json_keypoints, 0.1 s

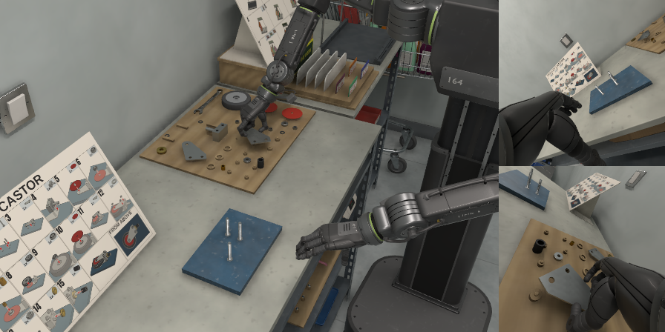R 182 -582 40, 5 3 -100, 87 -50 3, 25, tips 13 14 91, 13 66 92, 5 38 54, -9 35 48, -18 35 44. L 588 -168 120, 12 -27 -96, -41 87 -29, 81, tips 13 10 103, 18 -89 104, 3 -90 105, -11 -90 102, -24 -88 86. Base. Camera 1316 101 938, -68 -41 -61, -52 85 0
{"right": {"points": [175.3, -585.7, 160.1, 162.3, -571.1, 39.6, 201.2, -593.4, 41.0], "thumb": [13.1, 14.2, 90.7], "index": [13.1, 65.6, 92.0], "middle": [5.4, 37.6, 54.1], "ring": [-8.6, 35.2, 48.2], "little": [-18.4, 34.7, 44.2]}, "left": {"points": [573.3, -135.8, 234.5, 567.6, -124.1, 105.1, 608.4, -211.2, 134.4], "thumb": [12.6, 10.4, 103.3], "index": [17.7, -89.1, 104.2], "middle": [3.3, -89.6, 105.2], "ring": [-10.5, -90.1, 102.1], "little": [-23.7, -87.9, 85.7]}, "base": [0.0, 0.0, 0.000]}

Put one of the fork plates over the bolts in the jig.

{"right": {"points": [183.9, -568.0, 161.1, 174.6, -559.3, 40.9, 203.4, -566.4, 41.8], "thumb": [14.1, 23.2, 88.6], "index": [14.2, 56.8, 89.6], "middle": [5.4, 37.7, 53.9], "ring": [-8.6, 36.2, 47.4], "little": [-18.4, 34.6, 43.3]}, "left": {"points": [573.1, -135.5, 234.7, 567.4, -123.8, 105.2, 608.3, -210.9, 134.6]}}
